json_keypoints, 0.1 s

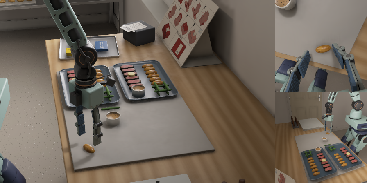R 359 7 66, 0 1 -100, 65 -76 -1, 64. Base. Camera 410 -1186 894, 7 87 -50, 100 -8 0
{"arm": {"points": [358.5, 5.0, 186.1, 331.4, 38.6, 66.6, 385.9, -25.2, 65.8]}, "base": [0.0, 0.0, 0.000]}

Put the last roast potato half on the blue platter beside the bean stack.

{"arm": {"points": [357.8, -3.0, 179.3, 331.9, 30.1, 59.3, 384.5, -35.4, 59.3]}, "base": [-0.2, 0.0, 0.000]}
